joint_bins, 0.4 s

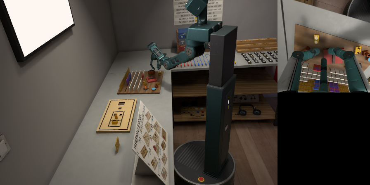R joints 20 51 66 -31 -92 -134, 601 -247 109, -1 1 -100, -28 96 1, 28, tips 0 -22 153, 19 11 152, -19 11 152. Torso joints 605. Base. Camera -633 1379 992, 60 -64 -48, -77 -63 -11

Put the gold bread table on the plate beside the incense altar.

137 137 90 124 151 150 49 128 128 128 128 128 128 128 128 128 128 128 128 128
